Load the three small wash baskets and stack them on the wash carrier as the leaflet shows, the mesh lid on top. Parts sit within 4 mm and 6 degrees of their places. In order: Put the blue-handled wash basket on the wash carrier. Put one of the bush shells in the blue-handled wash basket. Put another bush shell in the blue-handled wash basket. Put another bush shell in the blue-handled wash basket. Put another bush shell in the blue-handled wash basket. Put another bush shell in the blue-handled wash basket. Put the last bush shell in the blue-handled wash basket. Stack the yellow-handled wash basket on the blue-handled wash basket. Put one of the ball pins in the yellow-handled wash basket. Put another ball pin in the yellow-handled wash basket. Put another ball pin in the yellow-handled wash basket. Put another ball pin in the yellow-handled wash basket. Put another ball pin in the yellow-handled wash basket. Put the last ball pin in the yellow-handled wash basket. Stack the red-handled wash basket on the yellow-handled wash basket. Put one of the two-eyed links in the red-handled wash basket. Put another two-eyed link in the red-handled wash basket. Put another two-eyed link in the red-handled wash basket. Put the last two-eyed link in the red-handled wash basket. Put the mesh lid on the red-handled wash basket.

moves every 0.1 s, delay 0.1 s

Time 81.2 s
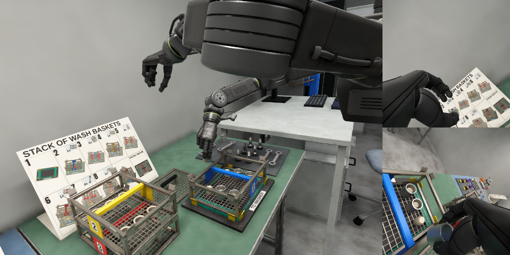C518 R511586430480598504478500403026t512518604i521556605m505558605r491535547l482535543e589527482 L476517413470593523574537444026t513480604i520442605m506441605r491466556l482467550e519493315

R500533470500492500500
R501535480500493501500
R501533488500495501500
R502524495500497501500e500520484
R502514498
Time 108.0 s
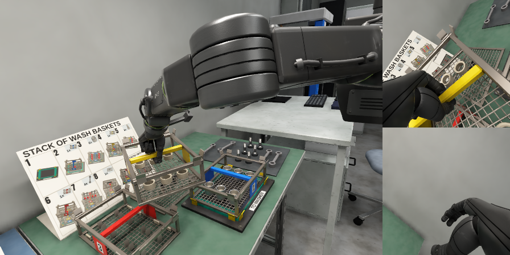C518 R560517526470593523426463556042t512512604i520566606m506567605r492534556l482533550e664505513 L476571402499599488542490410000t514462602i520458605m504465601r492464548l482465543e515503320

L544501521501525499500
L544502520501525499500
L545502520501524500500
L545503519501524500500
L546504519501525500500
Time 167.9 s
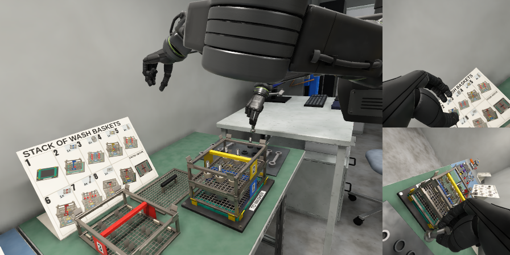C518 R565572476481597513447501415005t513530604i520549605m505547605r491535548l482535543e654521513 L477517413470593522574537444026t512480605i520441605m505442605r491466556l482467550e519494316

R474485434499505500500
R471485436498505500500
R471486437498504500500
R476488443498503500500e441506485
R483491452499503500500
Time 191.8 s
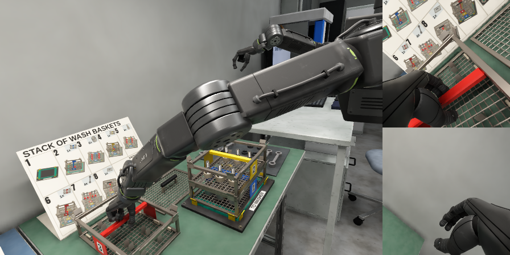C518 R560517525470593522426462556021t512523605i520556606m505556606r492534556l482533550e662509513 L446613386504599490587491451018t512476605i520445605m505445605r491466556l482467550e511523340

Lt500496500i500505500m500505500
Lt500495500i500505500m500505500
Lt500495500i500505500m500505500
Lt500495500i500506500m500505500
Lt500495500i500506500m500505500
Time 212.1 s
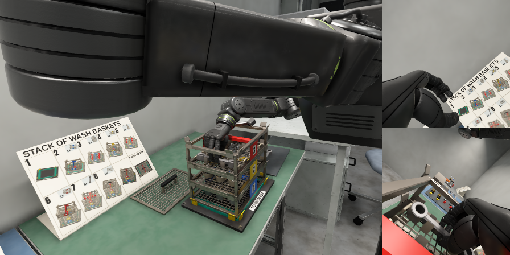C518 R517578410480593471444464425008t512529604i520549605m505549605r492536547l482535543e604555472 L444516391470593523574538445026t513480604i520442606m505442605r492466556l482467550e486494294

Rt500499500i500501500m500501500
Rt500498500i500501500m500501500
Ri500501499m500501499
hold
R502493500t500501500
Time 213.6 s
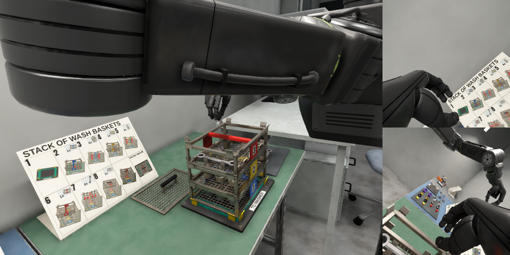C518 R520540418469593480439465429014t512526604i520553605m505552605r492534553l482534548e602538484 L444516391470593523574538445026t513480604i520442606m505442605r492466556l482467550e486494294

R512470553509516514500r500500502l500500501
R512479558508517514500l500500501
R512486562507518515500
R514493563506519514500r500500501l501499501
R515497563505519514500l501499501
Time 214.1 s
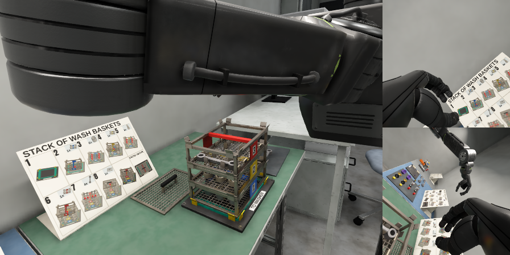C518 R523529441449586500430458441015t512526604i520553605m505553605r492534555l482534549e624530487 L444516391470593523574538445026t513480604i520442606m505442605r492466556l482467550e486494294

R518502562503520513500
R521505560501521512500
R526508556498521510500
R530509550496520508500
R531509543495519506500
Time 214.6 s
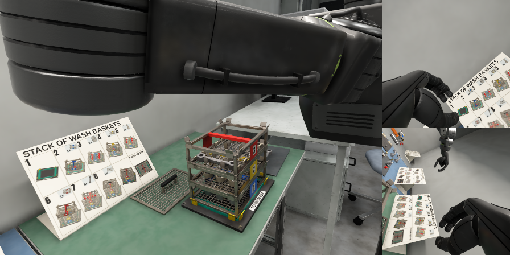C518 R530530468437576518424446463015t512526604i520553605m505553605r492534555l482533550e649518483 L444516392470593523574538444026t513480604i520442606m505442605r492466556l482467550e486494294

R529510531495515503500
R527510520495512501500
R526510515494510500500
R530510516493512500500
R539514518490514498500
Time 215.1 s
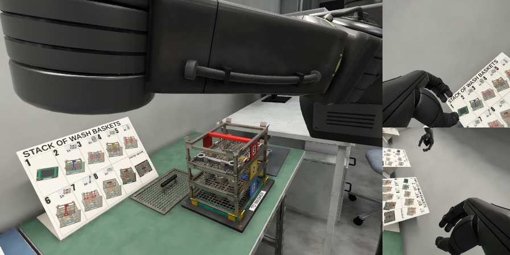C518 R540534480439575525421442481015t512526604i520553605m505553605r492534555l482533550e658499479 L444516391470593523574538445026t513480604i520442606m505442605r492466556l482467550e486494294

R547520518488517496500
R553525516487518494500
R553529513486518492500
R552533510486518490500
R549537507486518489500
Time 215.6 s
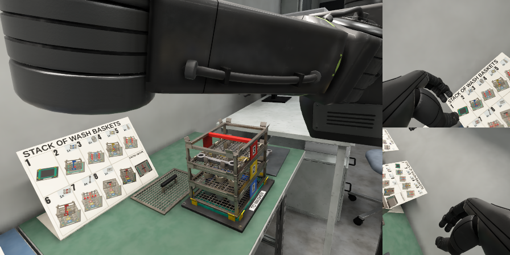C518 R560544488450583525416446512015t512526604i520553605m505553605r492534555l482533550e671489467 L444516391470593523574538445026t513480604i520442606m505442605r492466556l482467550e486494294

R546541503486517488500
R542545501486516487500
R537551499487516486500
R530555498487516486500e486500516
R521561498489514487500e480512526
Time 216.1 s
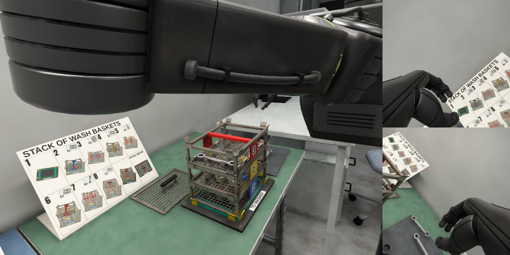C518 R579562489471594517415466541015t512526604i520553605m505553605r492534555l482533550e671486465 L444516391470593523574538445026t513480604i520442606m505442605r492466556l482467550e486494294

R514565498491512488500e479529529
R507569498494508492500e482542528
R504569498e483549524
R502566498
R502559498
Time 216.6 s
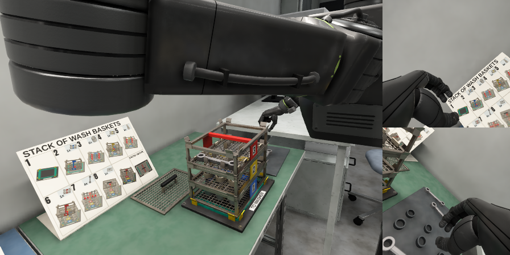C518 R583590489485598510419482555015t512526604i520553605m505553605r492534555l482533550e663502476 L444516392470593523574537444026t513480604i520442606m505442605r492466556l482467550e486494294

R501549498
R501536498
R500521498
R501509499
hold
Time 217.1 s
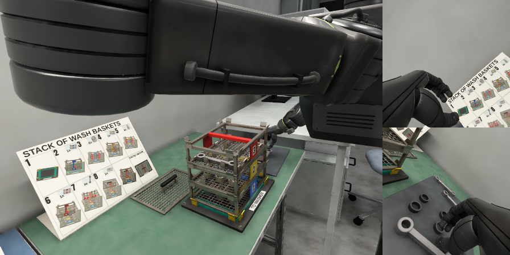C518 R584607489485598510418482555015t512526604i520553605m505553605r492534555l482533550e658512479 L444516392470593523574537444026t513480604i520442606m505442605r492466556l482467550e486494294

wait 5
R500499500
hold
hold
hold
R501507499t500496501i500504500m500503501
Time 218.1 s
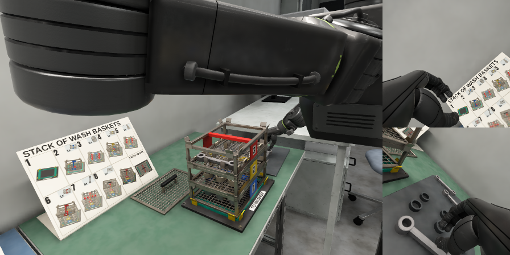C518 R583608489485598510418482555015t512526604i520553605m505553605r492534555l482533550e658512479 L444516392470593523574538445026t513480604i520442606m505442605r492466556l482467550e486494294

R501514498
R502522498i500503500m500503500
R501524498
R502523499
R501519499
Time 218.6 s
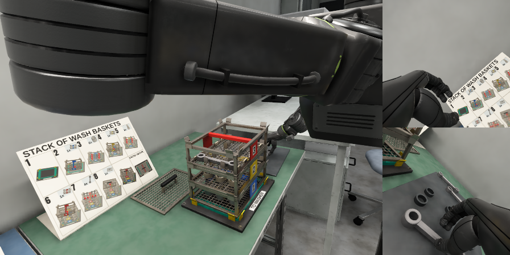C518 R584616489485598510418482555022t512522605i520556605m505557605r492534555l482533550e655518480 L444516392470593523574538444026t513480604i520442606m505442605r492466556l482467550e486494294

R501512499
R501506499
hold
Rt501500500
Rt501499500
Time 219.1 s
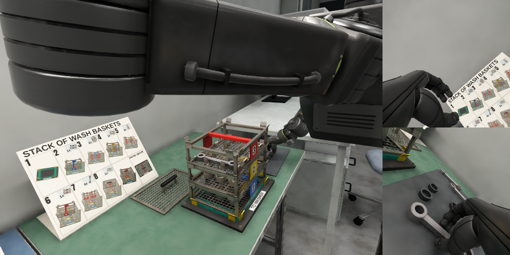C518 R584619489485598510418482555021t512523604i520556605m505557605r492534555l482533550e654520480 L444516391470593523574538445026t513480604i520442606m505442605r492466556l482467550e486494294

hold
Rt501505500i500495500m500496500
hold
Ri500495500m500496500
Rt500505500i500494500m500495500
Rt500504500i500495500
Rt500504500i500499500m500495500
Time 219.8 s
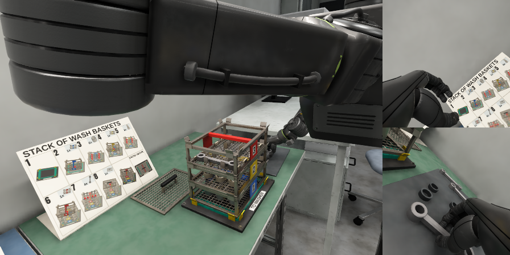C518 R584619489485598510418482555010t513528605i520551606m505551605r492534555l482533550e654520480 L444516392470593523574538445026t513480604i520442606m505442605r492466556l482467550e486494294

Rt500503499i500497499m500499500
Rt501507497i499495498m500498498r500500499l500500499
Rt501511495i499493497m500496497r500500497l500500498
Rt501512495i498492497m499495497
R501493499t501512496l501500498
R501481499i499493498r500500498l501501498
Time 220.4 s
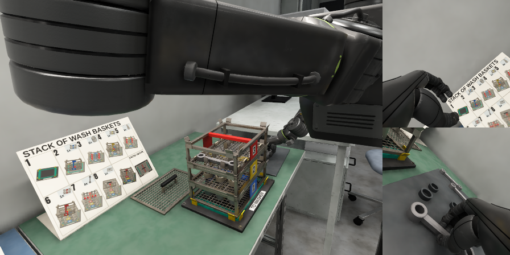C518 R584619489485598510418482555008t513529604i520549605m505550604r492534553l482533548e654520480 L444516392470593523574538445026t513480604i520442606m505442605r492466556l482467550e486494294

R500465499r500500498
R500452499r500500498l500500498
R500442499
R500435499r500500498l500500498
R500433499501499500500
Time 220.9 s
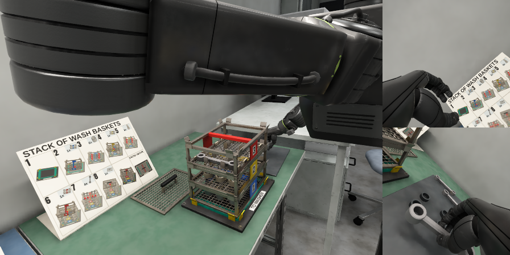C518 R584605489485598510419482555008t512529604i521549605m505550604r492534551l482533546e659510478 L444516392470593523574538445026t513480604i520442606m505442605r492466556l482467550e486494294

R500435499501498501500
R497440497501494502500i498494498r500501498l500501499
R491447495502488504500
R483454492504483505500
R475461490505480506500
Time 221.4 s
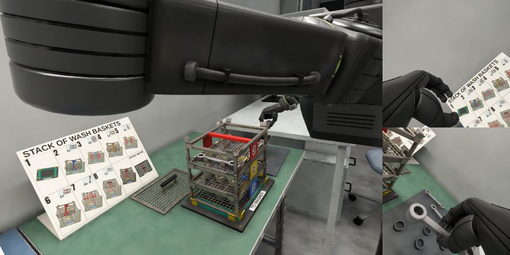C518 R583579488483598511416480550008t512529604i520549605m505550604r492535548l482534544e666491471 L444516392470593523574538445026t513480604i520442606m505442605r492466556l482467550e486494294

R470468488505478506500
R468473487505478506500r499501499l500501499
R467477486505477506500
R467479485505477506500
R468482484504477505500
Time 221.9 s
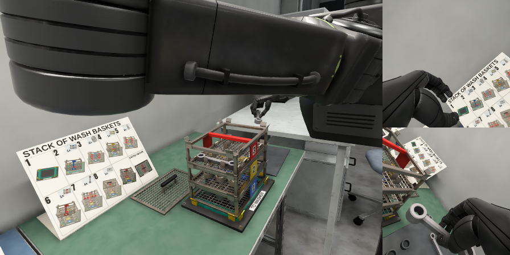C518 R570566483472595511407471521008t512529604i520549605m505550604r491535547l482535543e665487471 L444516392470593523574538445026t513480604i520442606m505442605r492466556l482467550e486494294

R470484482504477504500
R471485480503477503500
R473486479502477503500
R475487476502476502500
R478487474501476501500
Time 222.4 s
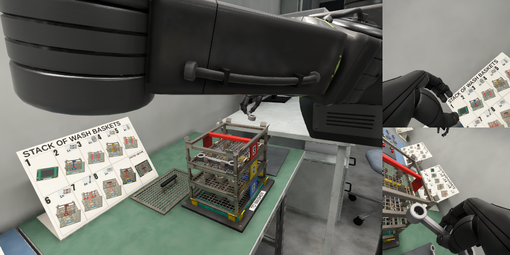C518 R558559476465593505407466487008t512529604i520549605m505550604r491536547l482535543e657486477 L444516392470593523574538445026t513480604i520442606m505442605r492466556l482467550e486494294

R480488470500476501500
R482488468499477500500
R483489466498477499500
R484490464498476498500
R484492461497476498500
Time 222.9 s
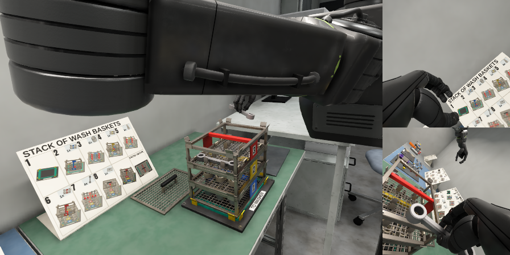C518 R548553462465593492418466454008t512529604i520549605m505550604r491536547l482535543e642479483 L444516392470593523574538445026t513480604i520442606m505442605r492466556l482467550e486494294

R483493459496477498500
R482496459495478498500
R481501461495480498500
R483508466495482498500
R486515475496485498500
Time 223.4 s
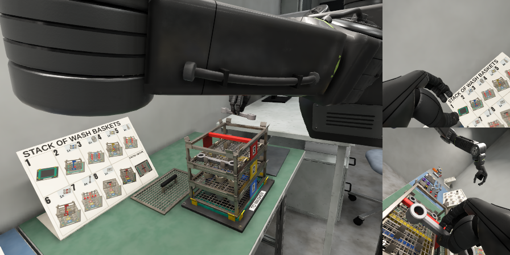C518 R541552444474594477435466432008t512529604i520549605m505550604r491536547l482535543e623478487 L444516391470593523574538445026t513480604i520442606m505442605r492466556l482467550e486494294

R491525484497489499500
R495535491
R498539495
R499537497
R500527498
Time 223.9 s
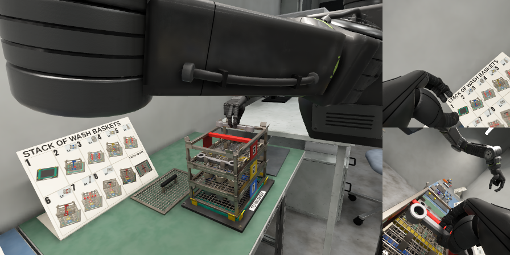C518 R537564438479593471444464425008t512529604i520549605m505550604r491536547l482535543e612488490 L444516391470593523574538445026t513480604i520442606m505442605r492466556l482467550e486494294

R500516499
R501506499
hold
hold
R503503498499501499500e493496499
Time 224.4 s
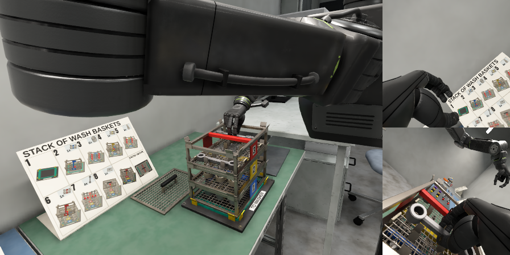C518 R537569438479593471444464425008t512529604i520549605m505550604r491536547l482535543e611491491 L444516391470593523574538445026t513480604i520442606m505442605r492466556l482467550e486494294

R504507497498502498500e488495498
R503514496498502497500e479493497
R501519497e472493496
R500520497e467492494
R500517498e468492493
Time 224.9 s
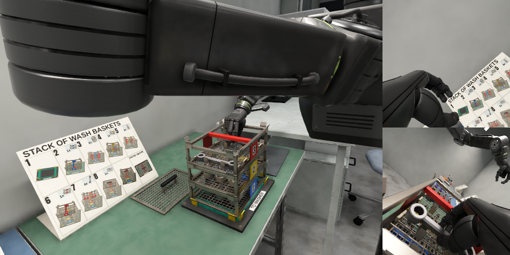C518 R538574437481593470441464427008t512529604i520549605m505550604r491536547l482535543e606489490 L444516391470593523574538445026t513480604i520442606m505442605r492466556l482467550e486494294

R500511499e478494495
Rt502511497i499493498m500496499r500501500e488497497
hold
hold
R502499500
